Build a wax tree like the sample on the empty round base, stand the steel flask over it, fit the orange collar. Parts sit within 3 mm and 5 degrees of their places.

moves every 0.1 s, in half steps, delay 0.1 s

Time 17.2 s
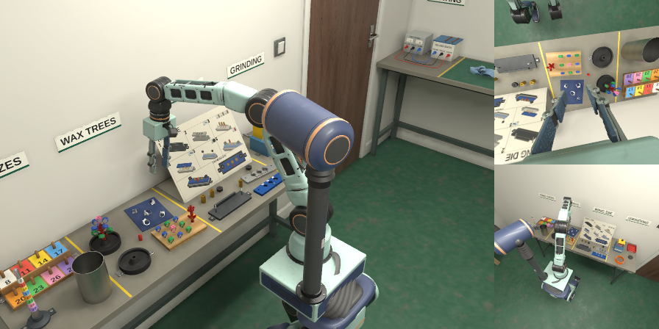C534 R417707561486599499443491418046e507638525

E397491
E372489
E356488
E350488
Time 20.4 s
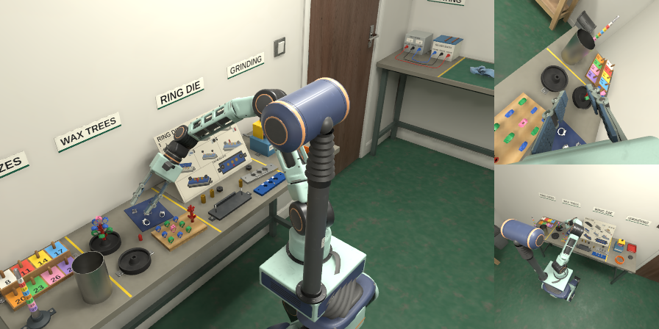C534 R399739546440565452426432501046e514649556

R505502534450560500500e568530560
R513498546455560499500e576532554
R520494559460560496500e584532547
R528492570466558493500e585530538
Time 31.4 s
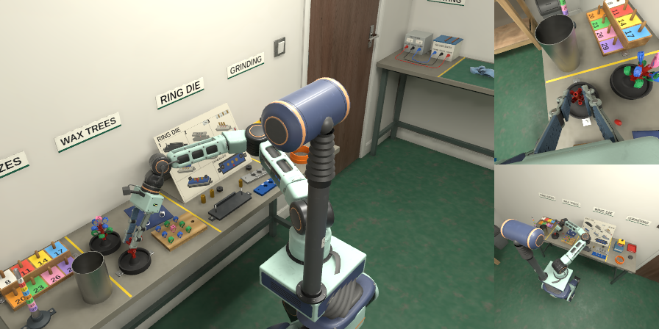C534 R392759522462582457426501567027e501698583

R494500494
R502500493
R504502496
R501504501
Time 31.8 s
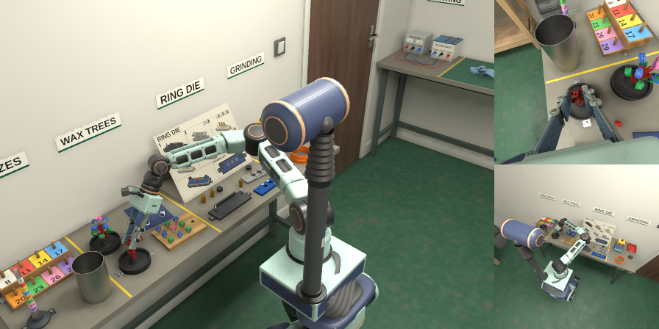C534 R392759521461582458426500567027e500697583

R501506504
R501508501
R500508500
R500510500
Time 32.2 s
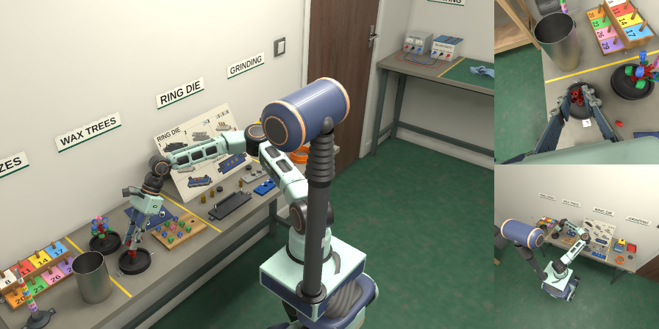C534 R392760521461582457426500567027e501698583

R500510500
R500508500
R500508500
R500510500
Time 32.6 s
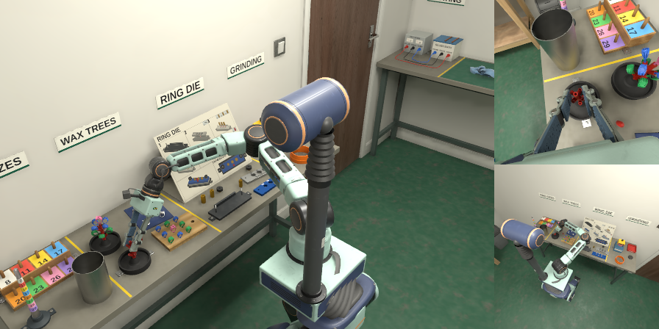C534 R392762521462582457426500567027e501699583

R500510500
hold
R500502500
hold
hold
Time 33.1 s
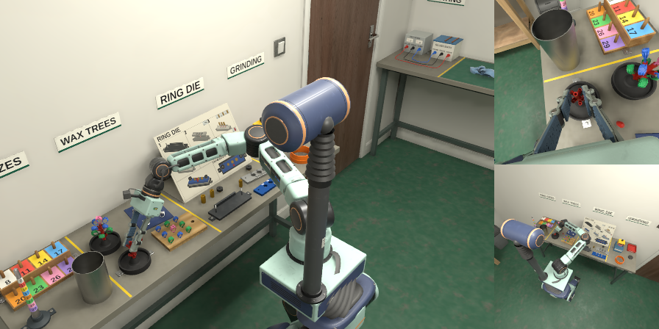C534 R392762521461582457426500567027e501699583

hold
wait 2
R500502500499500499511
hold
R500500500
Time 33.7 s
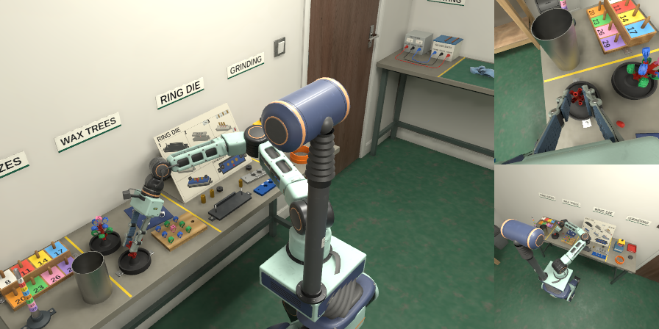C534 R392762521462582457426501567032e501699583

hold
R504492504
R510478513
R515462519
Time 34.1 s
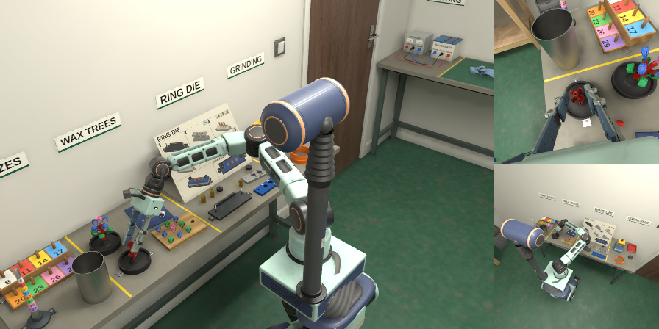C534 R393761522462582457426501567039e501699584

R519454520
R527458532501500499500
R543470548503502497500
R556486568504504496500
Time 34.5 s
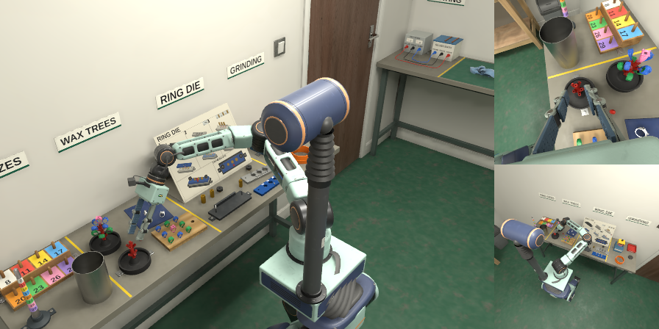C534 R398752528462582458426501568039e507695585

R567502580506504494500
R574514590507504493500
R578520591507504493500
R574526587506504492500
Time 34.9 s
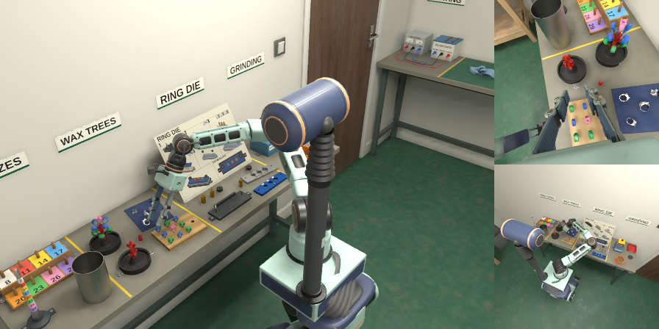C534 R413753546463585463429500570039e523693590

R571534587506504492500
R560538575506504494500
R545538553504502496500
R529536533503502494500
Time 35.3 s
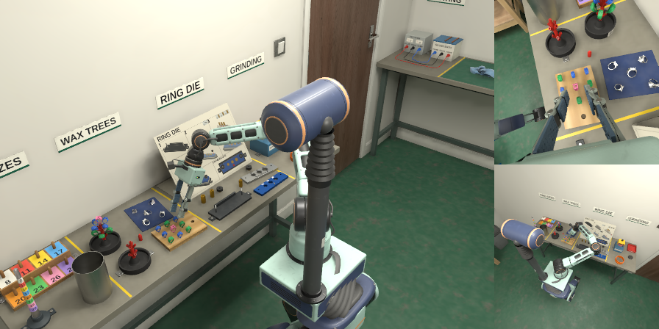C534 R428760564466588468431500572039e538695592

R511526514e504516504
R503516506e500510503
Re497500500
hold
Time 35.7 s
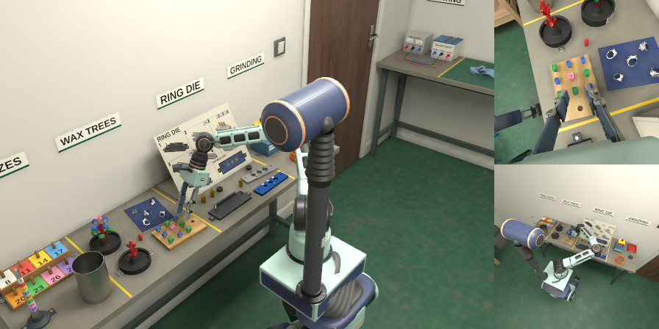C534 R431765567468589468431501573039e541698593

hold
hold
hold
R499516493501500501485
R499532484
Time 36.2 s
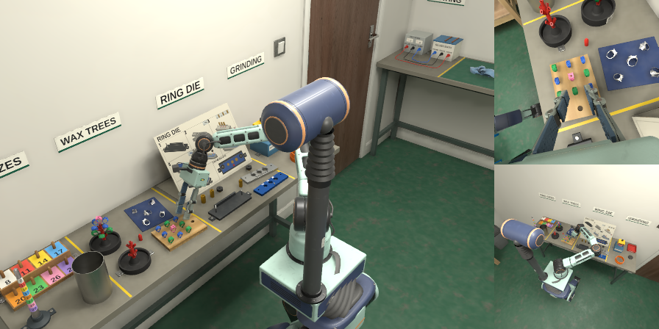C534 R430765567468589469431501573038e541697593

R495538483
R490534487
R490526493
R494518494
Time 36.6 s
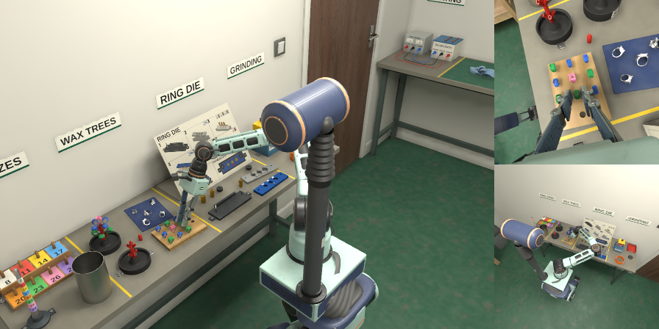C534 R429773563467589469431500573024e539700593

hold
R499502499
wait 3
R501500501500500500489
hold
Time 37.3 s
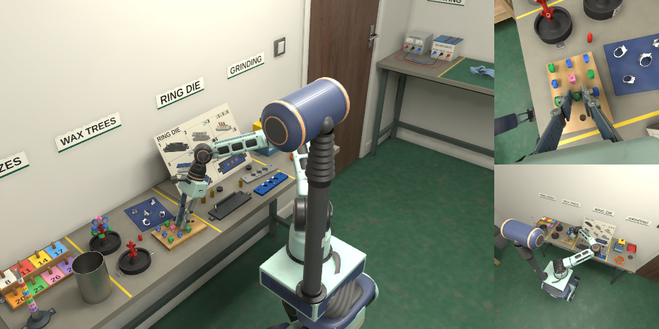C534 R428775563467589469431500573024e538700593

hold
hold
hold
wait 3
R500490500
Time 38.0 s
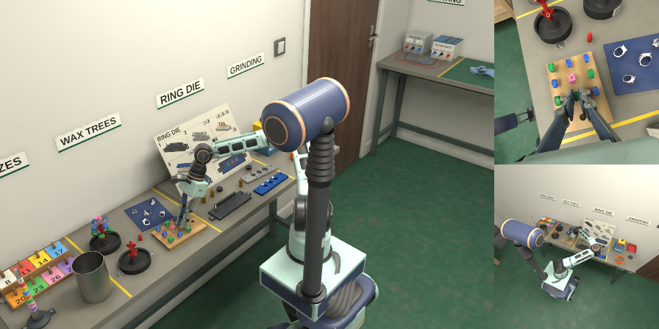C534 R428775563467589469431500573013e538700593

R500480500
R500474500
R497470497499500501500
R486456486493498507500
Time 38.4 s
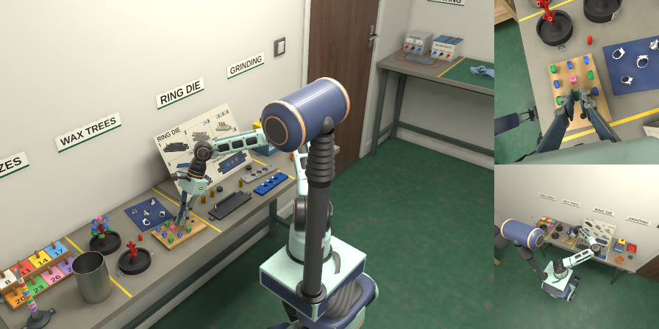C534 R429771563467589469431500573013e539699593

R474442470484496515500
R455444449472496529500
R442458433464494537500
R435472426457494541500e495628513
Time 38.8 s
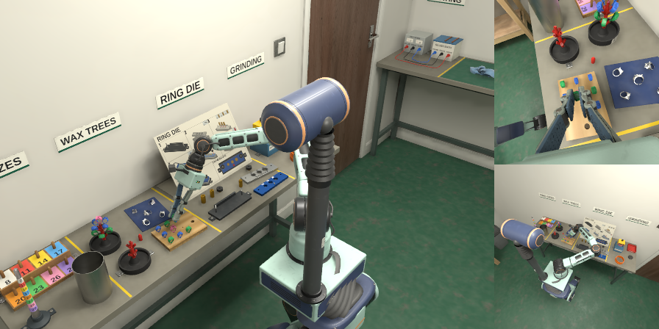C534 R423760556458581458430500571013e540703594

R437486430458494540500
R445498439464494534500
R457504452472496526500
R475508471483498517500
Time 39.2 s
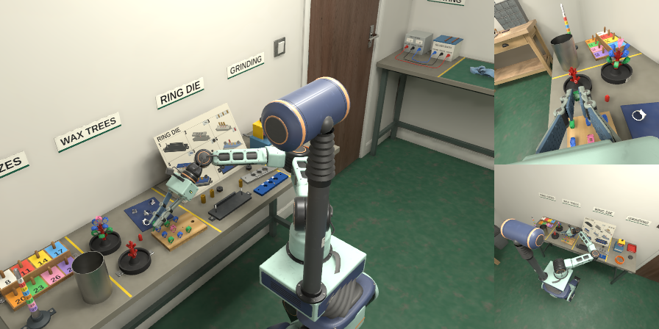C534 R409756541442550436426501567013e537730595

R488510484491500508500
R496506493497500503500
hold
hold
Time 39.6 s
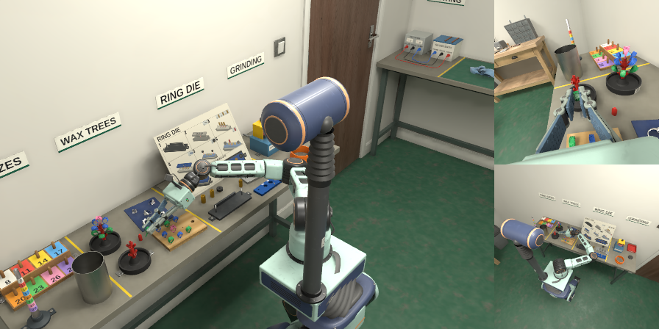C534 R406757537439539431425500567013e536739593

hold
hold
R488506487
R474514472
R470522465
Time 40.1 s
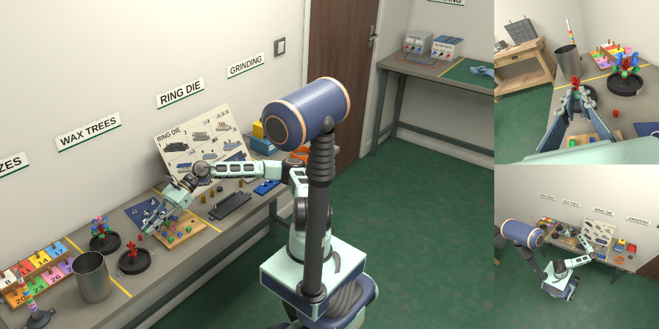C534 R404758534439540431425500566013e534739593

R474524467
R481522477
R489514488
R493510493
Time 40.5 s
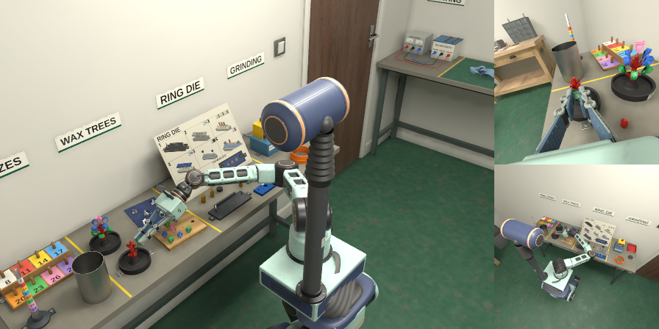C534 R399763529439540431425500566013e528741592

R495512491
R494512494
R496510496
R497506497
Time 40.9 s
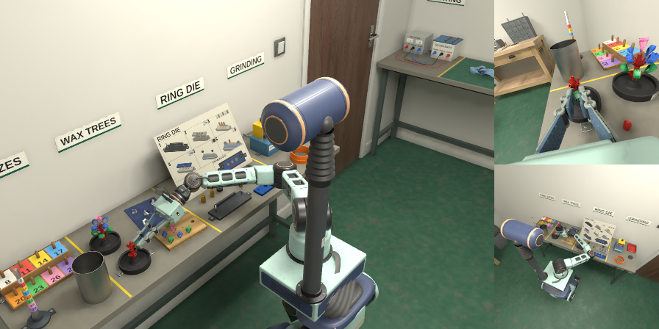C534 R398765527439539431425500567013e527742591

R499502499
hold
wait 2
R500500500500500500510
hold
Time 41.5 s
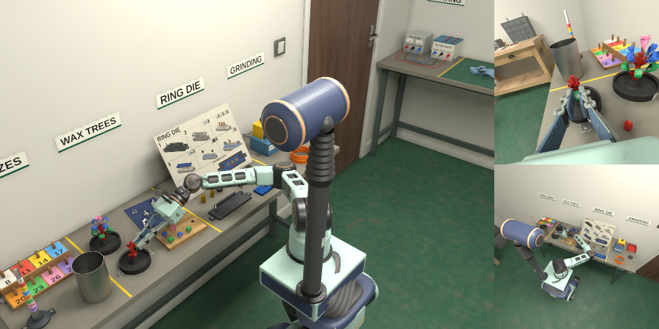C534 R397766527439540431425500567013e526742591

hold
hold
R506494506
R515482519
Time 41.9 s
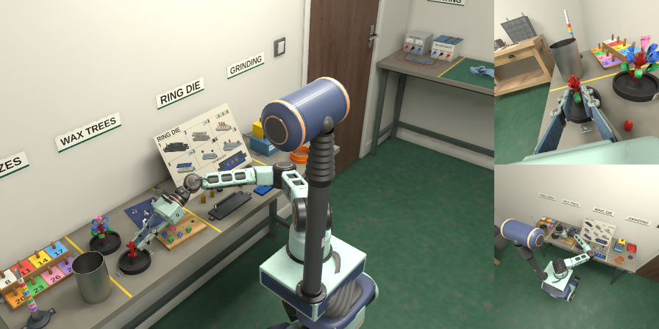C534 R397766527439540431425500567023e526742591

R528472529501500499500
R537466533504500496500
R553470544509502492500
R574480557514504486500
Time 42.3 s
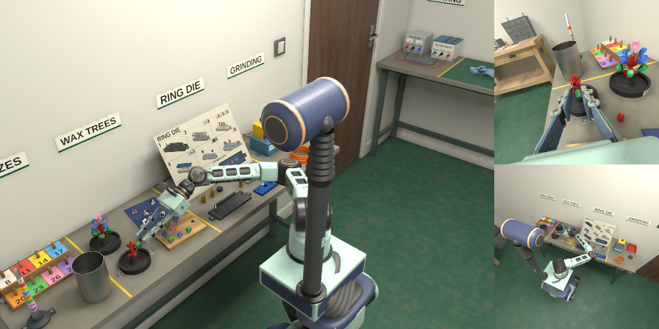C534 R403761532439541432426500567023e532738593

R589492567519504482500
R593502572520504481500
R593512572520504481500
R592520570520504481500
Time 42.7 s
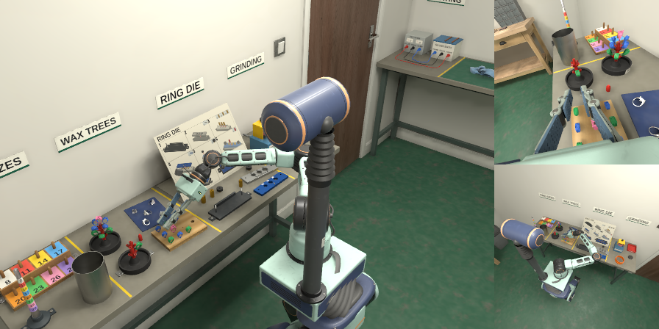C534 R421758546442557441428500570023e548725595

R579526560517504481500
R560530543515504483500
R535528525509502489500
R515522510504500493500
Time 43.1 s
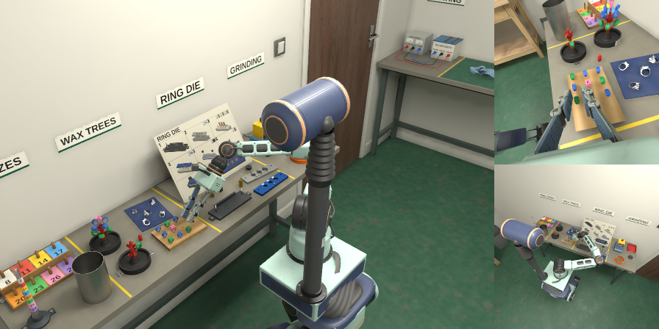C534 R438763559448571451431500573023e562716593

R503514503
R500506500
R500502500
hold
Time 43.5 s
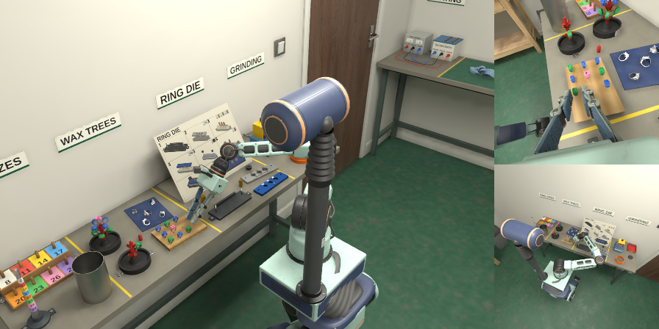C534 R440767561451573453431500573023e562715593

hold
hold
R497514491
R495528483
R489532480
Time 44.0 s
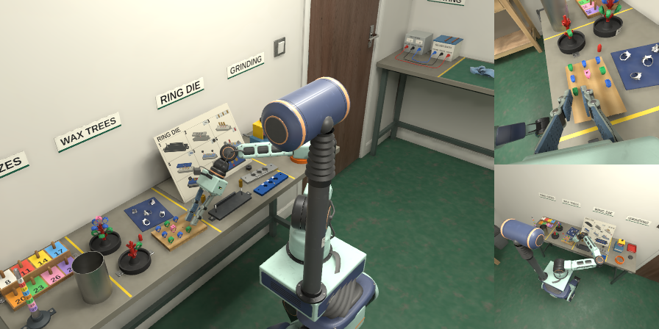C534 R439769559451573453431500572023e562716593

R486528483
R488522487
R492516494
R497506497
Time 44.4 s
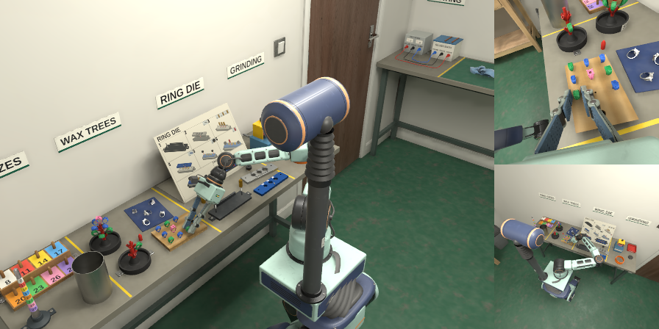C534 R437775556451573453431500572023e559718594

hold
R500500500
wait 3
R500500500500500500489
hold
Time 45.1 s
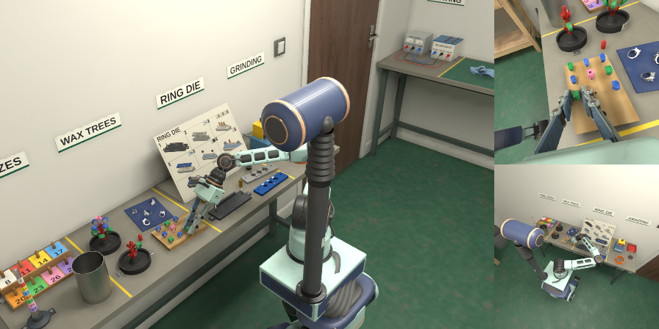C534 R436775556451573453431500573023e559718594

hold
hold
hold
hold
R500490500
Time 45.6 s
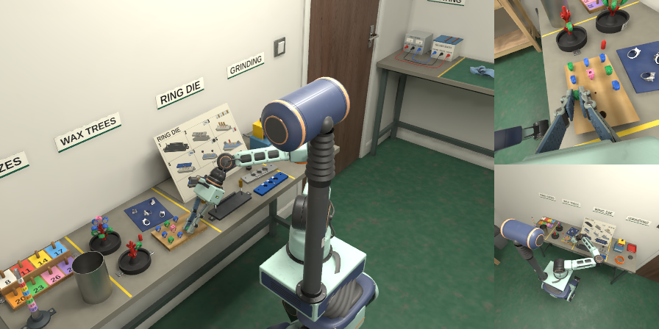C534 R436775556451573453431500573013e559718594

R500480500
R499476499
R496474496501500499500
R481464483506498494500
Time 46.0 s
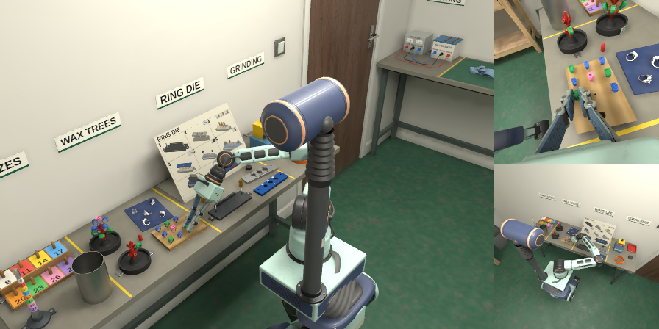C534 R436772556451573453431500573013e559716594

R461454468512496489500
R442450453517496483500e398414497
R427446440522498479500e365400482
R420448433523498475500
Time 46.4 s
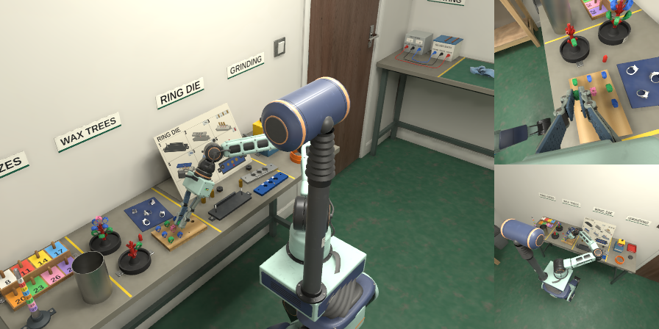C534 R429762549458580458430500571013e545702594

R418452431523496475500
R418456431525496477500
R417460430526496478500
R416462429526496478500
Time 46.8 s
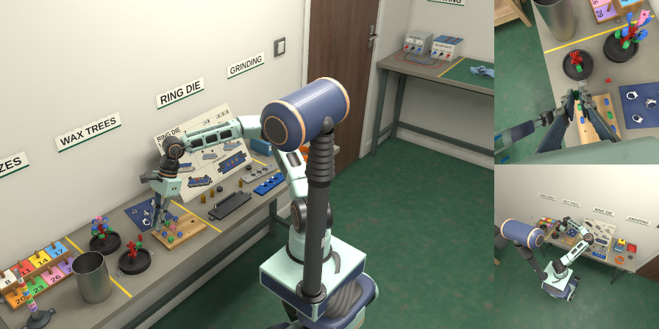C534 R411752535476593474428501569013e511683582

R418464431526496478500
R435474443522498482500
R450484456516498488500
R469494477510498493500
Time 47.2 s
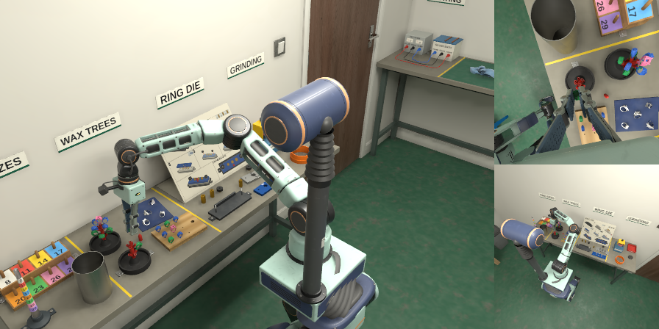C534 R394744521493599491426501567013e481677558

R483500488506498497500
R493502496503500500500
hold
R500502500500500500500
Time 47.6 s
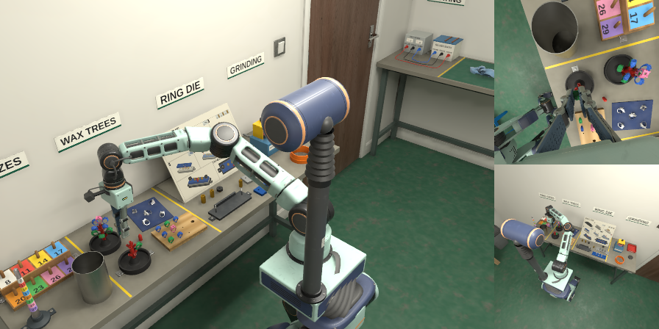C534 R389743517496600496426500567013e474678550

R500500500
hold
hold
hold
R488514490
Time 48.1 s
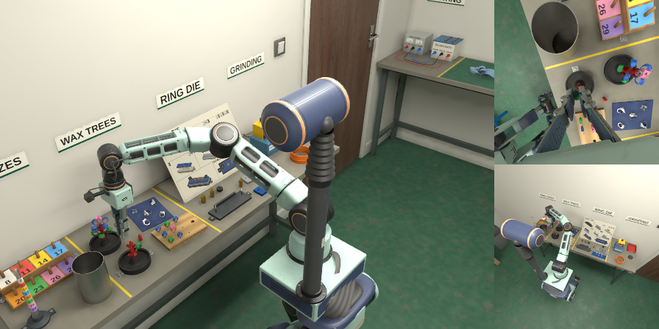C534 R389743517497600496426500567013e474678550

R477532478
R474554478501500499500
R481566485
R490568496500502500500
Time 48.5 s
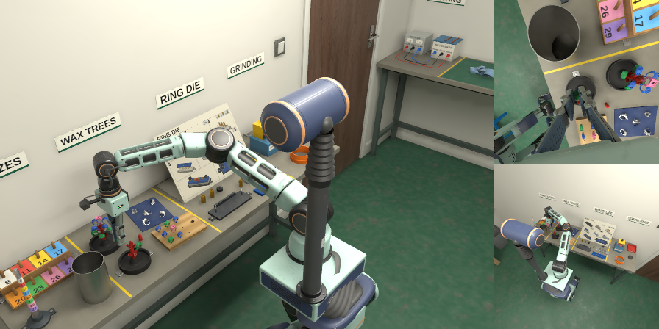C534 R385749514497600497426500567013e470682547

R500558506
R505538509
R505520509
R508514509
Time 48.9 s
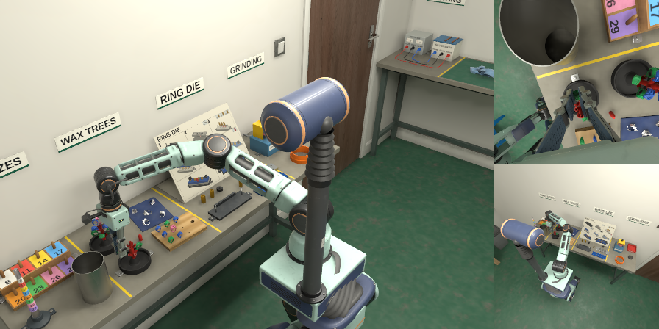C534 R384762514497600497426500567013e468687548

R507512507e504510513
R507510507
R507510507
hold
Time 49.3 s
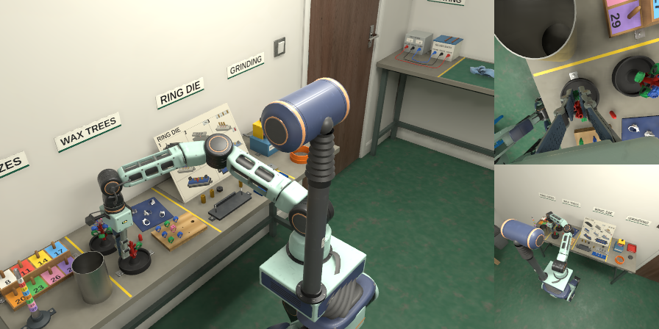C534 R386765516497600497426500567013e469688551

R501502501
hold
hold
hold
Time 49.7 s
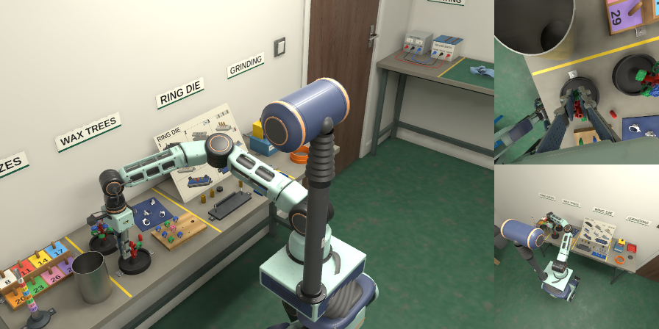C534 R387765516497600496426500567013e470688552

R500500500500500500510
hold
hold
hold
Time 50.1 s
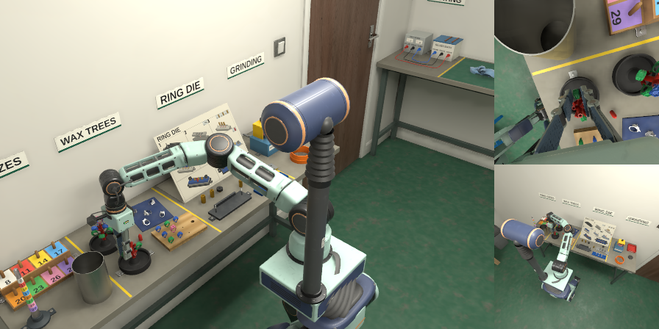C534 R387765516497600496426500567023e470688552

R499490499
R496470496
R494452494
R494442494
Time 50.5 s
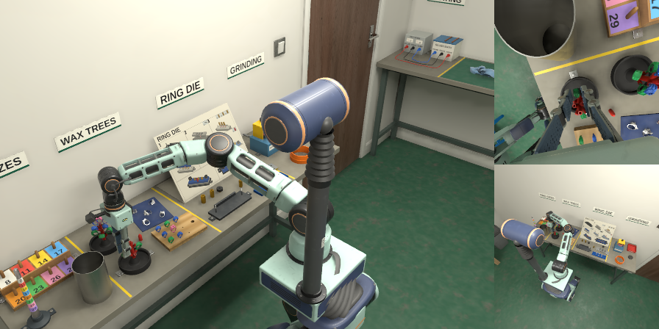C534 R386761516497600496426500568023e470687551

R508440512496500501500
R526438542490502510500
R543452572481502518500
R554478589475502523500
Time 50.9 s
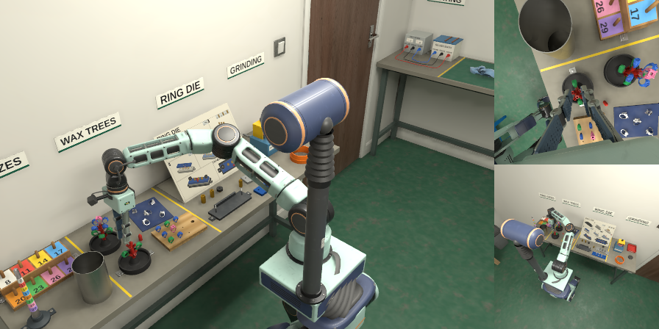C534 R389748521492599492427500568023e475681554

R560502601474504525500
R561516599473504523500e630542608
R561528602473504523500
R558534599475504523500
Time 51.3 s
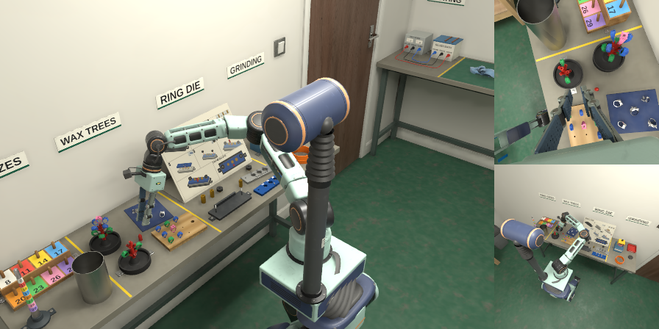C534 R402749542473592473429500570023e503683579

R558542596475502523500
R556548593475502523500
R546550578480504522500
R533546555485502517500
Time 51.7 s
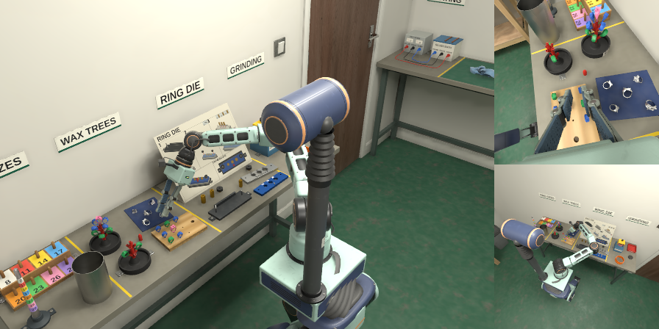C534 R415759563456579458430500572023e531702593

R520538536491502508500
R507528519496502504500
R501516504499500501500
hold
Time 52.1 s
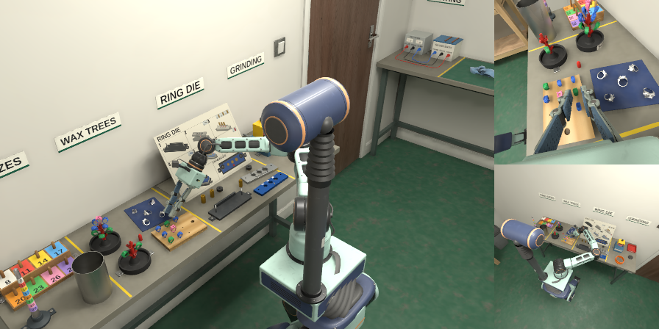C534 R418766569450573453431499572023e541715595

hold
hold
hold
hold
R496516490
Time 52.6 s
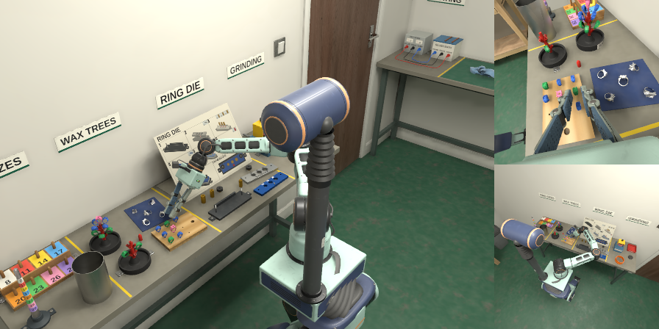C534 R418766569450573453431500572023e541715595

R491530481500502500500
R486534480
R485528484
R488522487
